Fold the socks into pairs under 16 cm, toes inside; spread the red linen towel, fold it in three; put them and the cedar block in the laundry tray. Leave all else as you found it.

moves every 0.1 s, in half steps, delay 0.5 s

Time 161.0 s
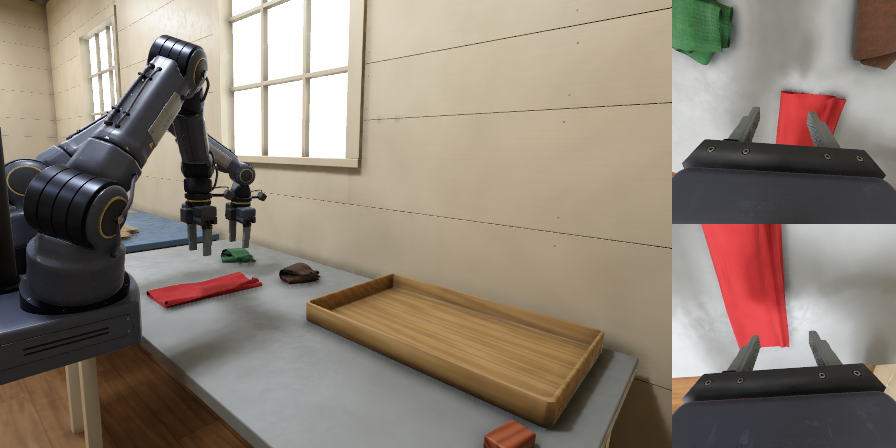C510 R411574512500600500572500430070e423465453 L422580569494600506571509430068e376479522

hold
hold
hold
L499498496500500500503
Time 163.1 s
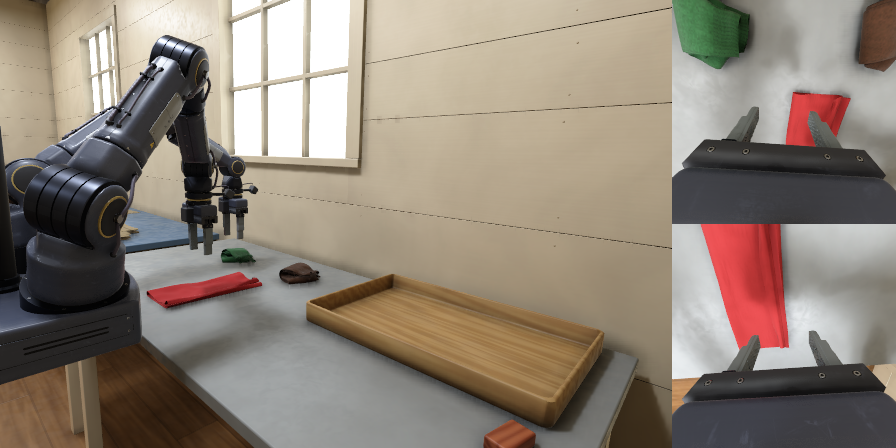C510 R411574512500600500572500430070e424465453 L417576575500600500571500430071e367478529

R460570474500500500476 L550562426500500500483
R455580471 L558572416
R455580471500498500485 L558572416500500500494
R460568474 L548562427
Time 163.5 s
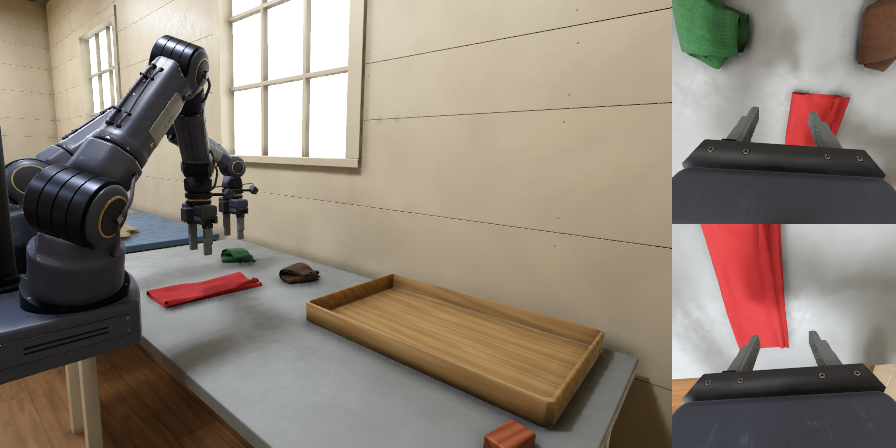C510 R410575512500600500572500430070e423465453 L418577575500600500572500430071e367479528

R469552479 L536546442
R480534487 L524530460
R487520491 L514518475
R493508496 L508506490
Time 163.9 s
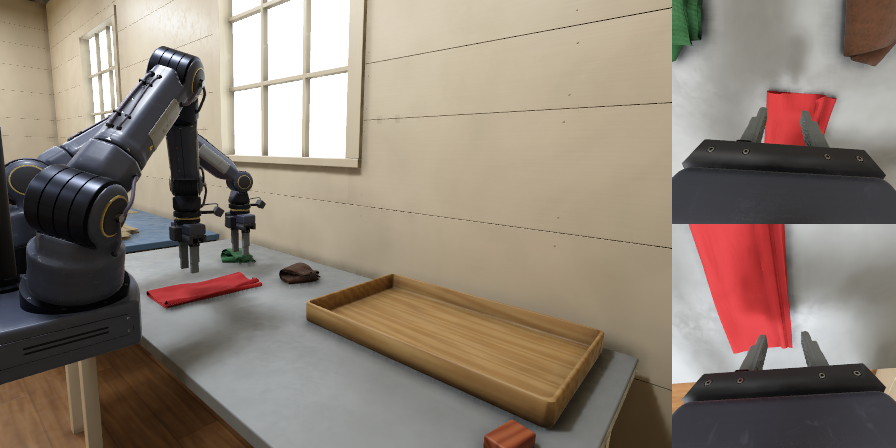C510 R403588507500600500572500430046e418469460 L427589561500600500572500431048e376483525

hold
L499498498
hold
R499500498502500499497 L498500499500500500497
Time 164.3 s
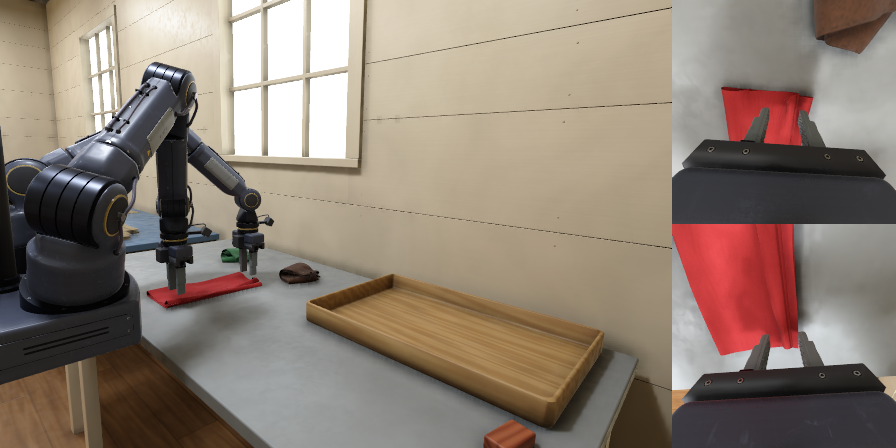C510 R396600503500600499572499431040e412474466 L435600549500600500572500431042e385488521

R499506498 L498506499
R499514496500500500500 L498514499
R498522499 L500522500502500499496
R498526499 L500526500
R497520497 L500520500
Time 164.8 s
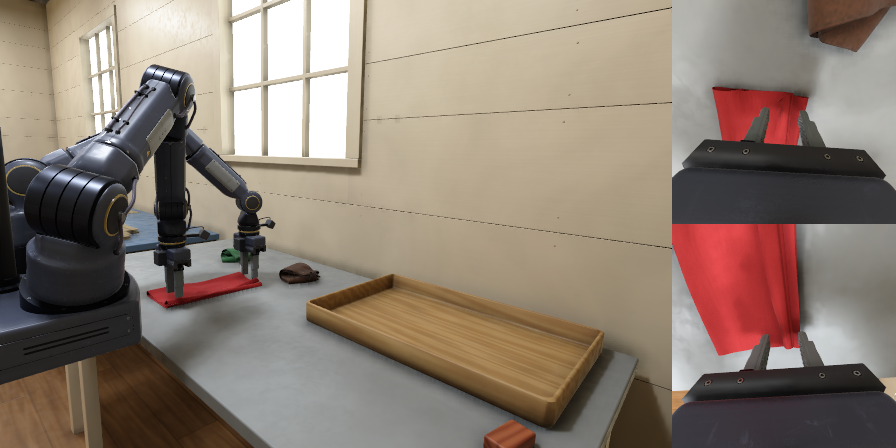C510 R396601503500600500572500431040e411475467 L436601548500600500572500431042e386489520

R499512496500500500487 L498514499500500500487
R501506496 L501504496
R504502493500500500488 L506500492500500500487
R508498490 L508498490
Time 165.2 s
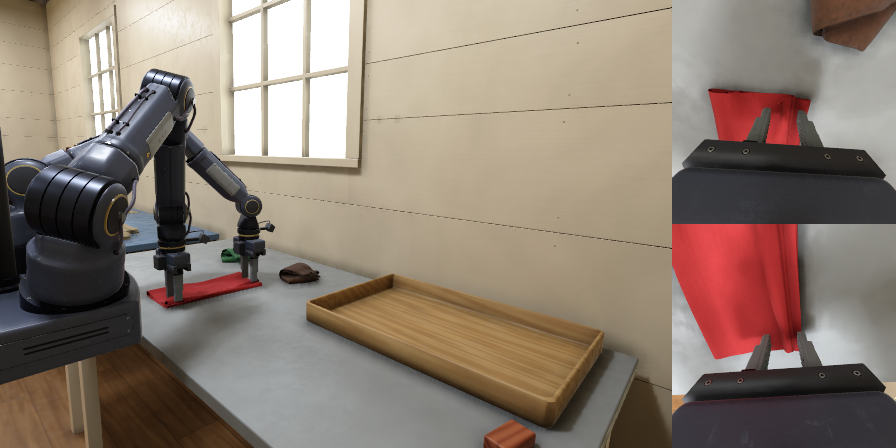C510 R395605503500600500572500431037e410477468 L436605548500600500572500431038e387491521

R508498490500500500494 L508498490500500500494
R508500490500500500494 L508498490500500500494
R508500492 L508500490
R508500492 L508500490
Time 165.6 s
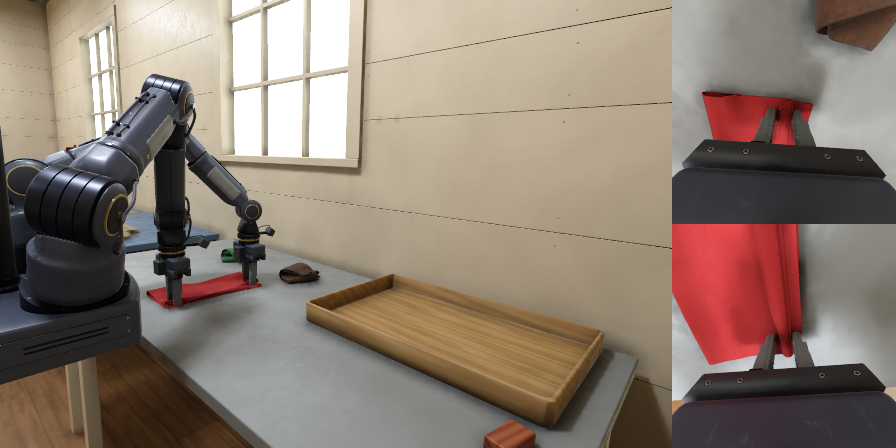C510 R395608502500600500572500431018e410479470 L436608548500600500572500431019e388493521

R508500492 L508500490
R504500493
hold
hold
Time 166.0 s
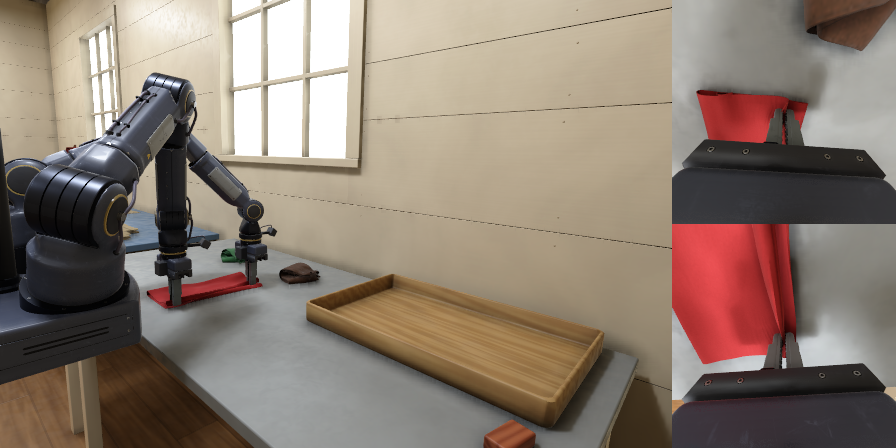C510 R397608501500600500572500431005e411478470 L438607546500600500572500431004e389493520

hold
R493488504 L491488507
R481472516 L481472516
R465446532502500499495 L467446530
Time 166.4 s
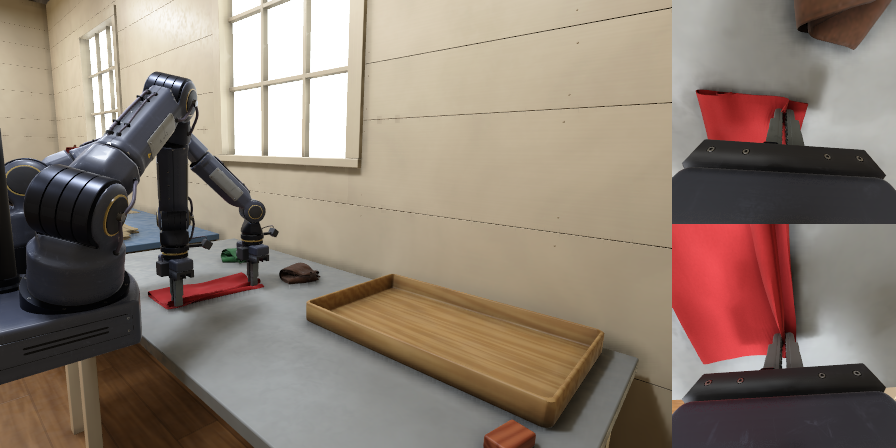C510 R398608500500600500572500431005e412478469 L439608545500600500572500431004e390493519

R450426545 L454424544
R439420556 L443416555
R430426563 L434424562
R424442571e470512512 L426442570
R417460577 L419460576
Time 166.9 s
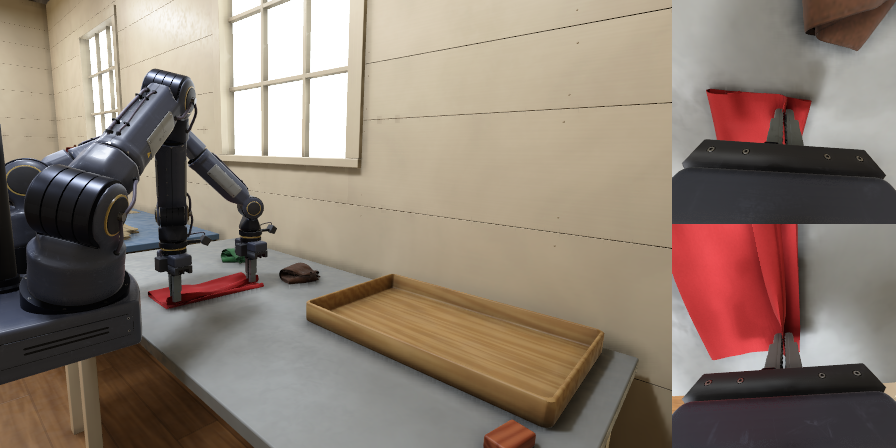C510 R396604502500600499572499431003e411477468 L437604547500600500572500431003e388491520

R418486579 L421486576
R421508574 L424508571
R427536568 L429534565
R434554562 L437550559
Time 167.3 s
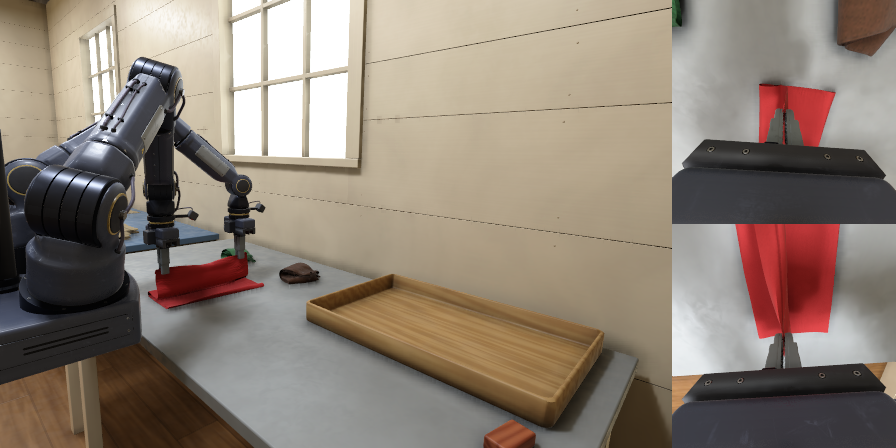C510 R383588514500600500572500431003e406472465 L424588559500600500572500431003e376481523

R442560553 L446560552
R447560548 L451560547
R457550541 L459548538
R465540532 L467538530
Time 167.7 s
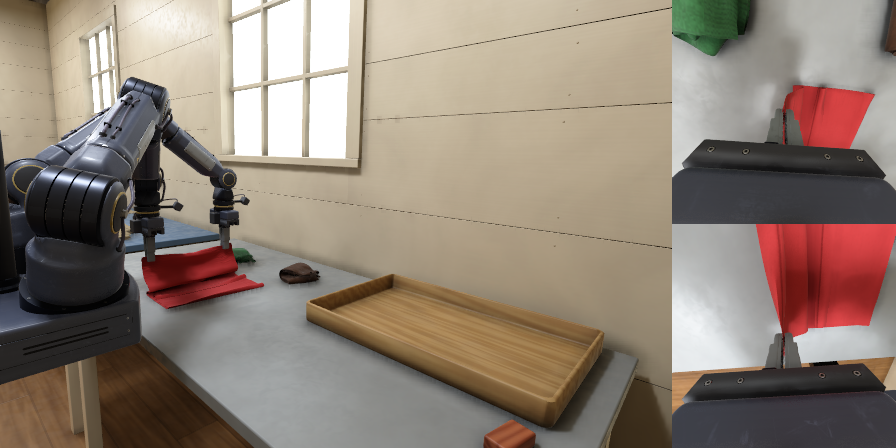C510 R366587531501600499572499431003e396481472 L408587575500600500572500431003e365479530

R479524520 L478524518
R486514510501500502527 L486514510500500500527
R489504507 L491502507
R491498507 L491496507
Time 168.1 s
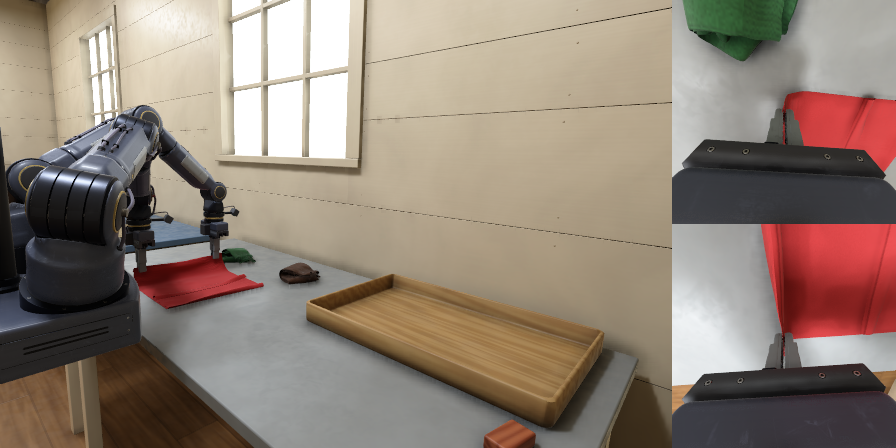C510 R354599542501600499572499431003e385500480 L397599586500600500572500431003e361487539

L493494504
R498496499
hold
hold
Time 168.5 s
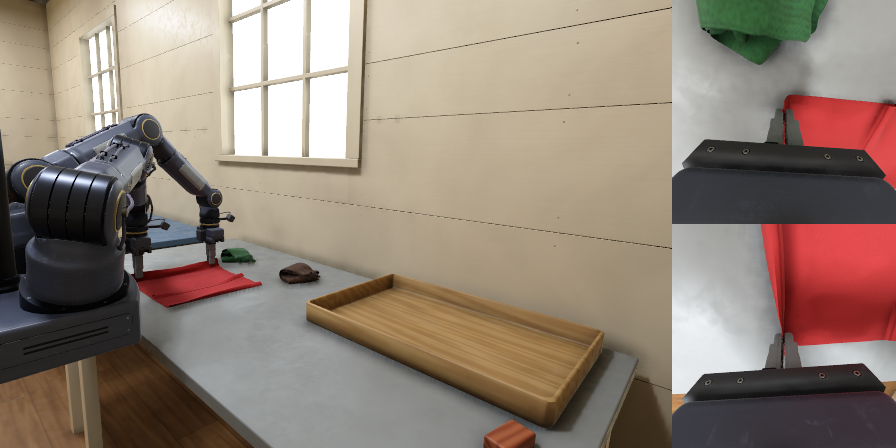C510 R349604546500600500572500431003e380511482 L392604590500600499572500430003e359493542

hold
hold
hold
hold
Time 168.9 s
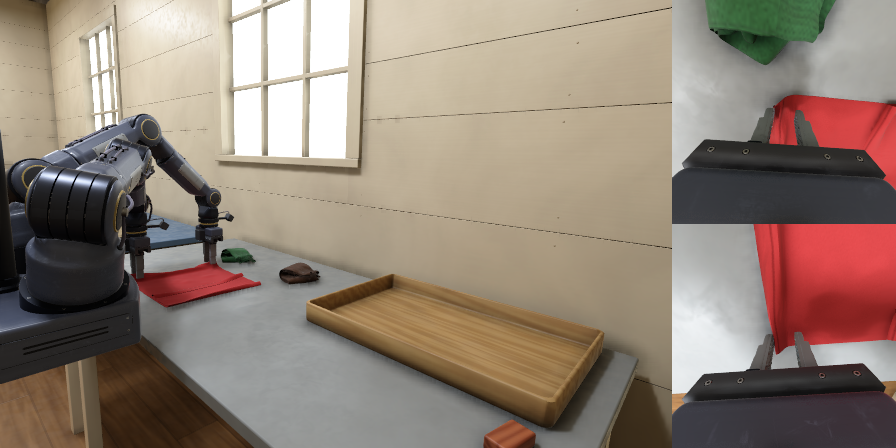C510 R348604547500600500572500431030e379513483 L391604592500600499572500431030e358493543

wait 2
R498492501 L496490501
R495482504500500500503 L493482504502500499503
R493472504500494500500 L491472505502504499500
R498466501502486499511 L495466497500514500511
R524470483502466499500 L516470475500534500500
R553478460500446500521 L539480448500554500512
R572484445500432500500 L554484427500568500500
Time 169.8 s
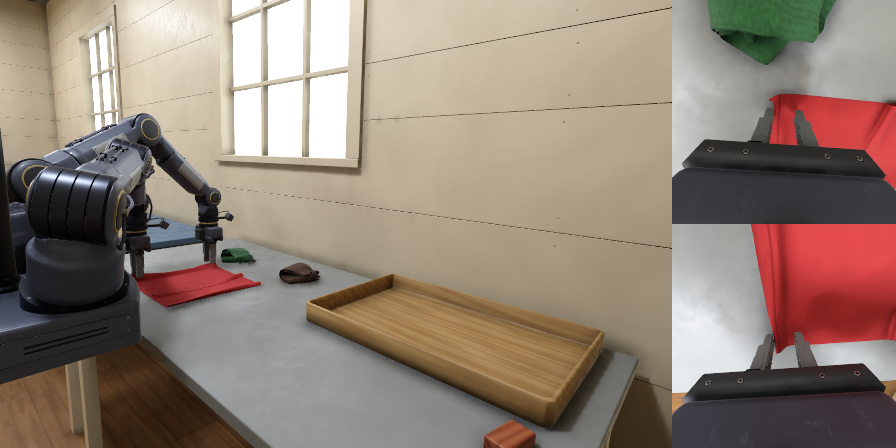C510 R348603548500600500572500431030e379513483 L391603592500600500572500431030e358493543

R579488439500428500511 L561486419500574500510
R580490436500424500500e587442484 L562488416500576500500
R582490436500424500506 L563490418500576500507
R582496436499424498500 L563498418500576500500
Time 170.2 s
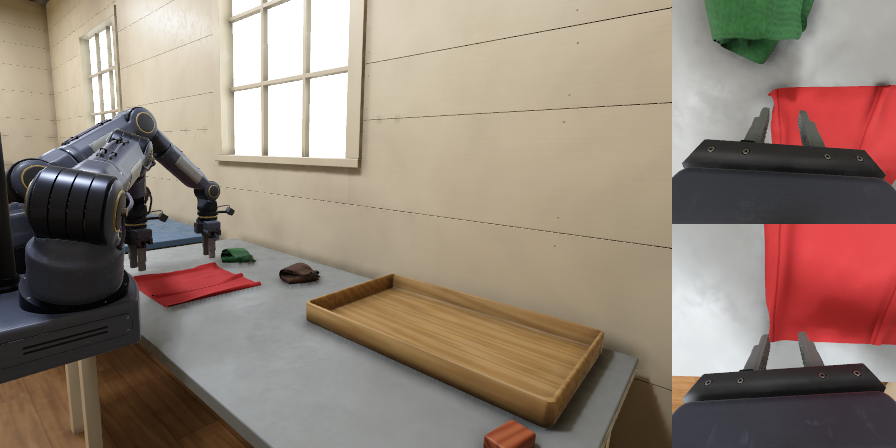C510 R351597546500600500583500444047e381508482 L392597589500600500559500419048e356488541

R581504434498424499500 L564506416500574500500
R585518433498424499500 L565518413500574500500
R584526435500428500500 L564526418500572500500
R568534446500438500500 L554532431500562500500
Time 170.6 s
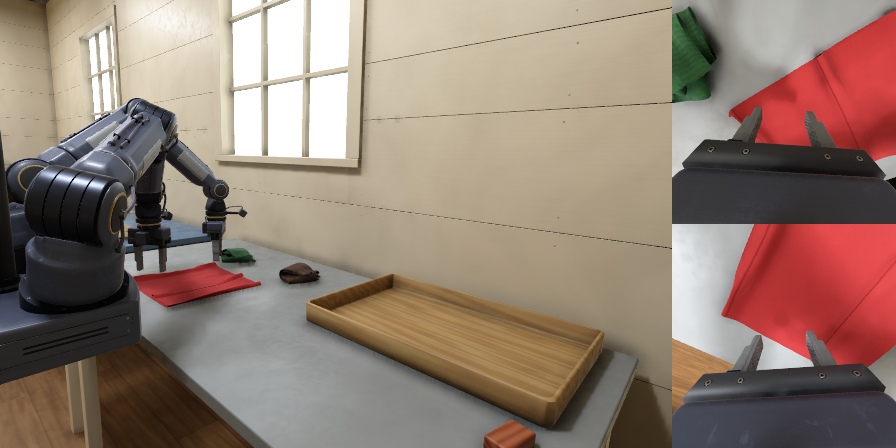C510 R367595534500600501600500494068e397493479 L405595573500600500510500400068e359484537

R549536459500450500500 L540534450499548498500
R522538482500470500500 L516536477499530498500
R497532503499488498500 L492532502500512500500
R477522521 L474522520
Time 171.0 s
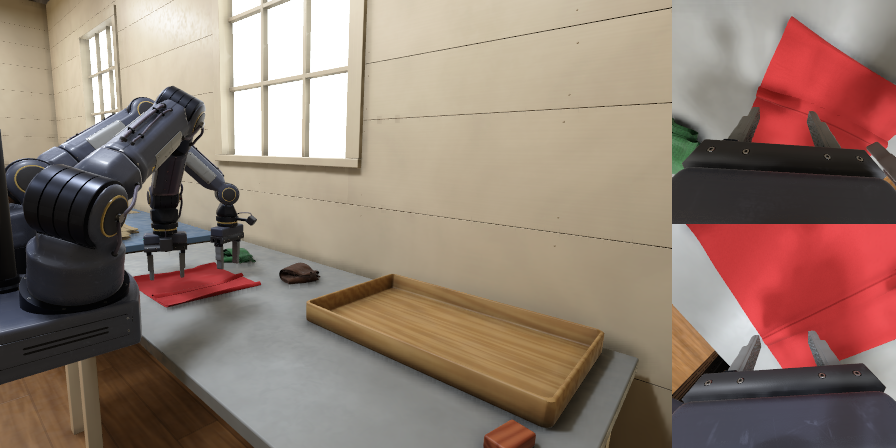C510 R385597521500600500588500547068e414485474 L418598556500600500456500410069e365484534

R469512529 L466512528
R463504533 L463504531
R463500533 L464500535
R462498533 L464496535
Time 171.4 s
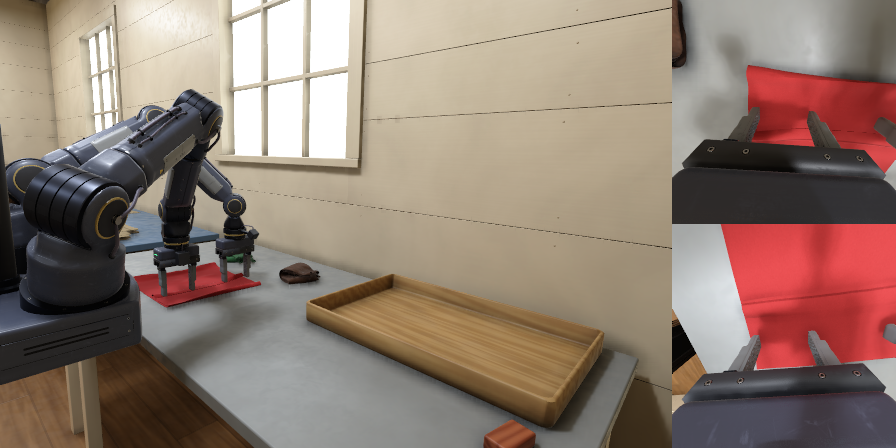C510 R393605515499600500570500572068e424487472 L425605548500600500431500428069e372489533

R463498533 L463498533
R462498533 L462498533
R463498533 L463498533
R462496533 L462494535
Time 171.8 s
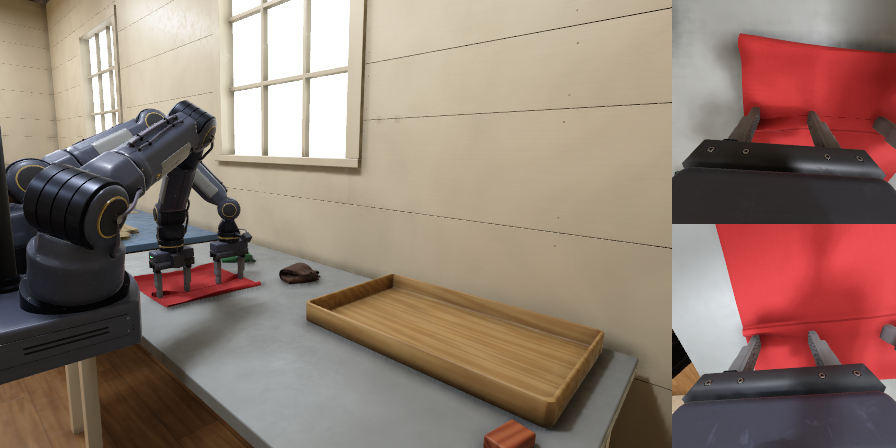C510 R387608521501600500569500572068e419492476 L418608554500600500431500428069e369491536

R462490533 L462490533
R463474533 L463472533
R465458532 L465456532
R472456526 L471456524
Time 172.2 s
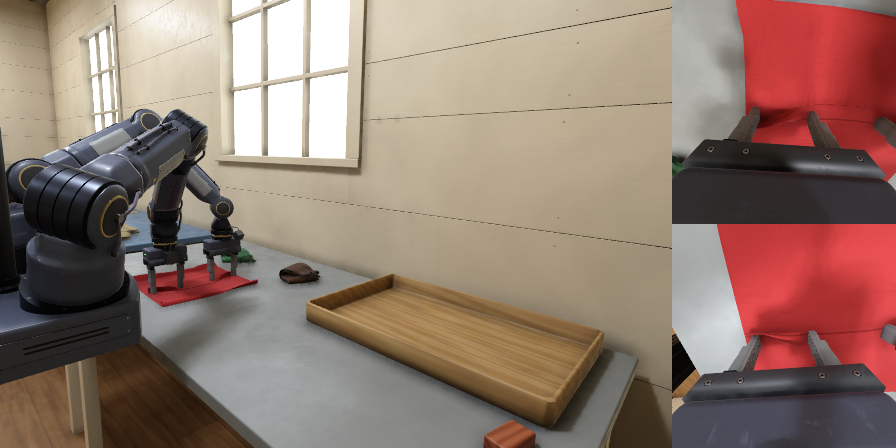C510 R379608529501600500569500572068e413497480 L410608562500600500431500428069e363491540

R480468516 L481470516
R491484507 L491484507
hold
hold
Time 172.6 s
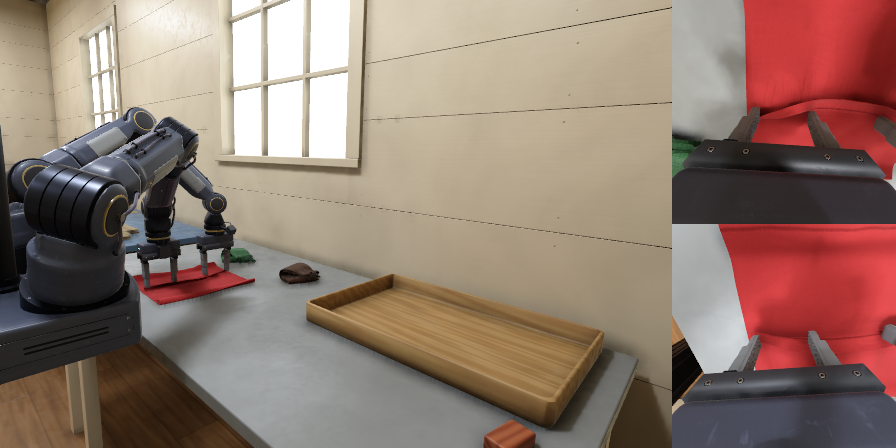C510 R371604536501600500569500572068e407501482 L402604569500600500431500428069e356490542

hold
hold
R499498498
hold
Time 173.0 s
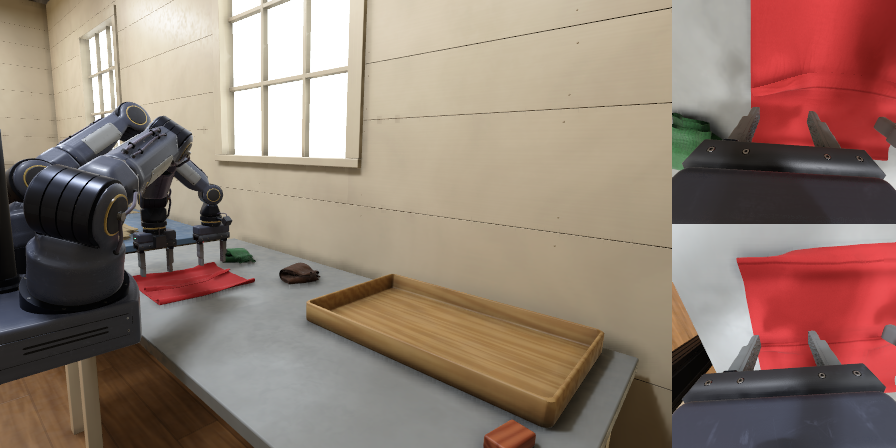C510 R367599540501600500569500572068e403501482 L399599573500600500431500428069e351486542

R501498496500504500500e509506502 L501498498502496499500
R500498494500514500500e508502500 L503498497502486499500
R501500489501532502495 L510498497500470500494
R502500485500550500500 L513500496500450500500
R505500480500564500489 L517502495500436500489
R504502476500570500500 L519502495500428500500
R504502476500574500485 L520500497500426500494
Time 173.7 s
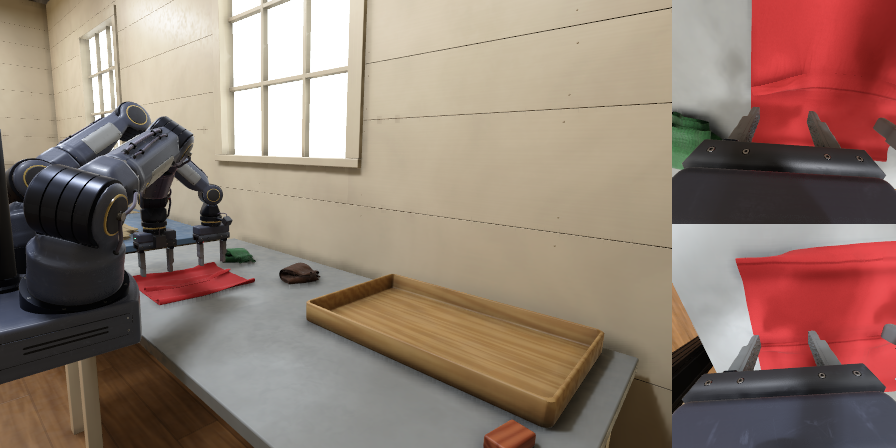C510 R368599539500600500571500570068e404501482 L399599573500600500433500426069e351486542

R504500476500576500500 L520500497500424500500
R504500478500574500494 L520500497500426500494
R506502478500574500500 L520502497500426500500
R504502478500572500495 L520500497500428500495
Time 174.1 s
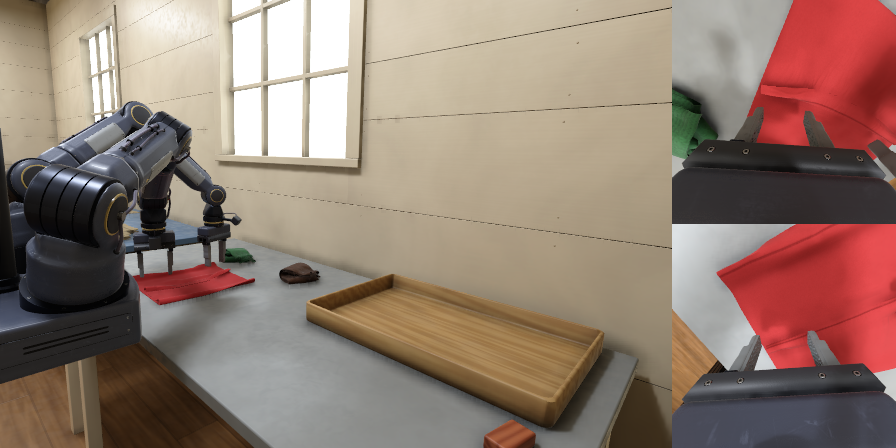C510 R368599536500600500592500539059e403498481 L402600572500600500464500407058e355486540

R505500480500568500500 L517500495500432500500
R503500481500560500497 L515500496500440500497
R503502482500550500500 L513500496500452500500
R501500487500536500500 L510500497500464500500
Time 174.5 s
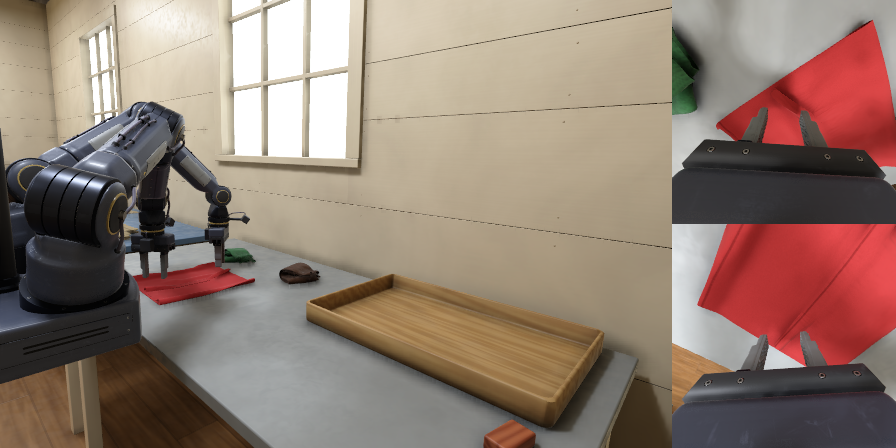C510 R369600532500600500599500486046e401493479 L407600572500600500518500402046e362486537

R500498492500524500500 L506500498500476500500
R501498496500512500500 L503498497502488499500
hold
L501498496500500500500
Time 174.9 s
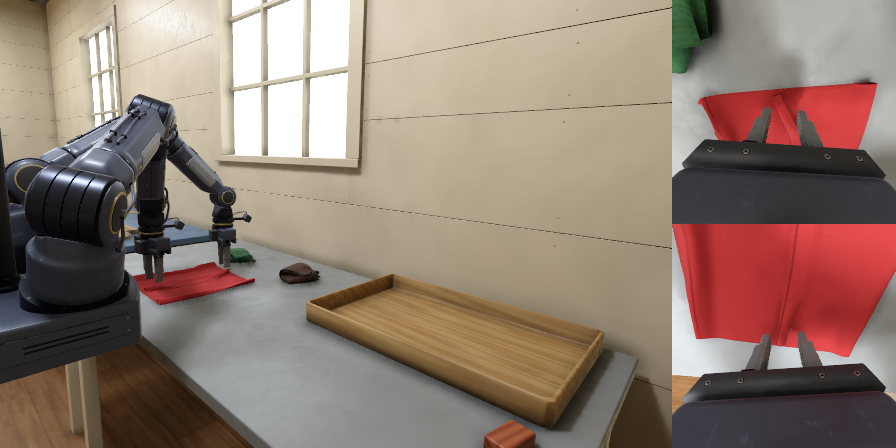C510 R370601528500600500582500443038e397489477 L410600572500600500561499421038e368487534

L499498498
hold
L499498498
R501504498 L499502498
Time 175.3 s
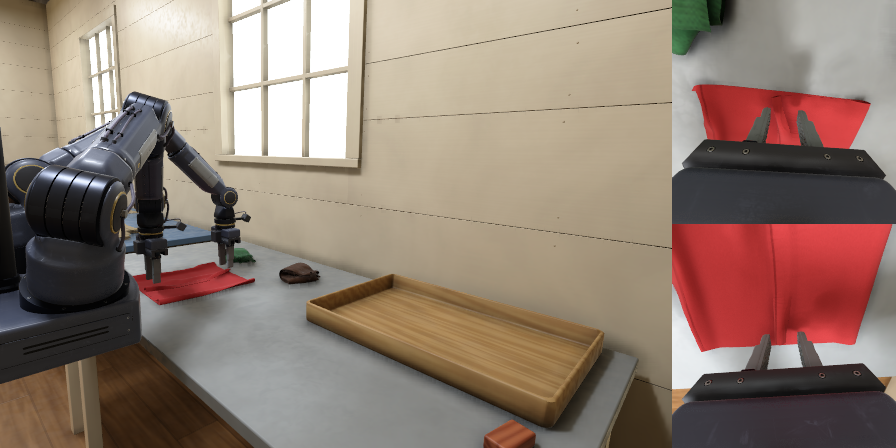C510 R370601527500600500572500431038e395488476 L411601572501600500572500431038e370487533

R501512498 L498512499
R502520499 L496522499
R500528500 L493528498
R500528500 L493526498
R499520498 L495520497
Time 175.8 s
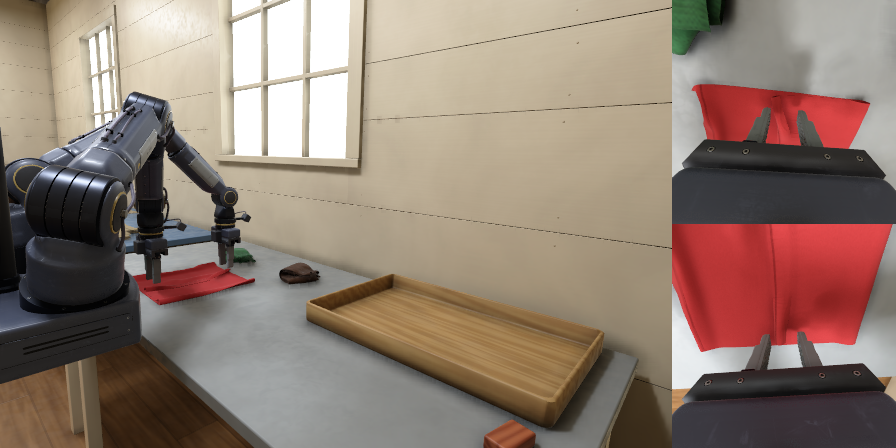C510 R370601527500600500572500431038e395488476 L411601572500600500572499431038e370487533

R500510500502502499487 L496510501500500500487
R497504503 L495502504
R493500504500500500474 L493500504500500500475
R491498505 L493498504
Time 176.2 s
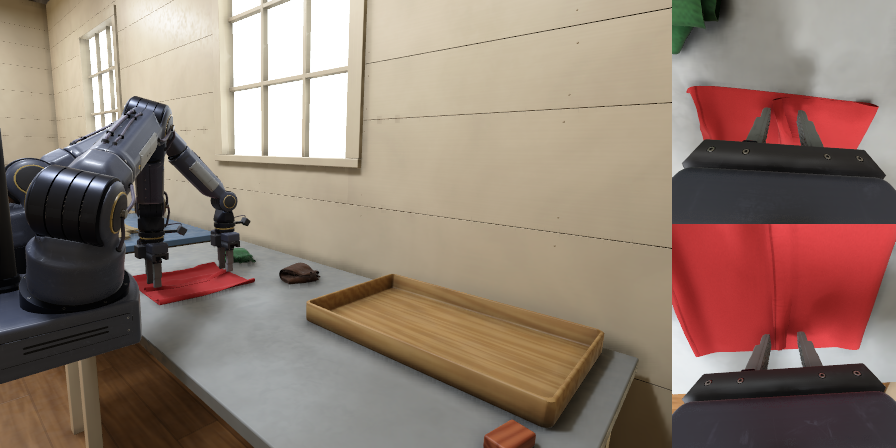C510 R370605528500600500572500431038e394491478 L410605572500600500572499431038e371489534

R491498507500500500490 L493498504502500501471
R491498507500500500492 L491498507
R491500505500500500493 L491498505500500500500
R491500505500500500493 L491498507
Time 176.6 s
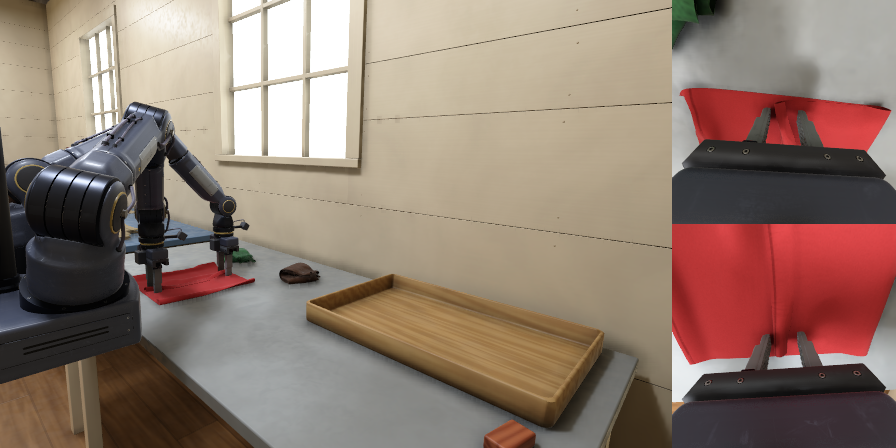C510 R370608528500600500572500430038e394493479 L409608572500600499572499430038e371491536

R493498504502500499493 L493498504
R498498501502500499494
R499500498500500500494
R501500498500500500494
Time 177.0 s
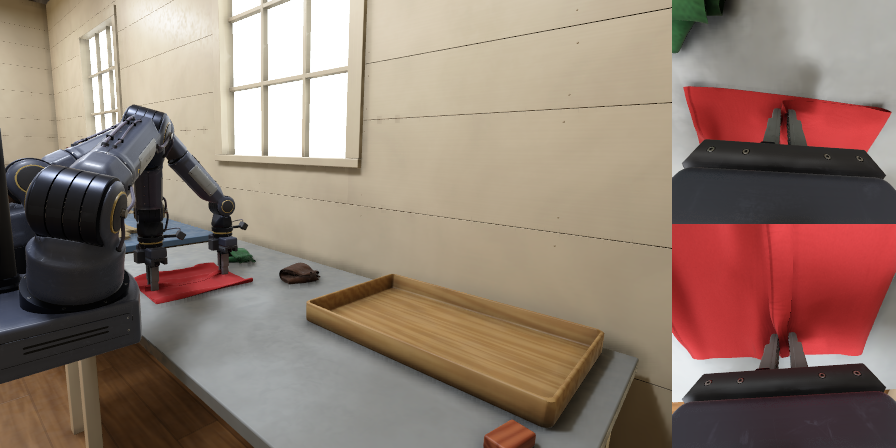C510 R368608530500600500572500431013e393494479 L408608574500600500572500430009e370491536

hold
hold
hold
hold
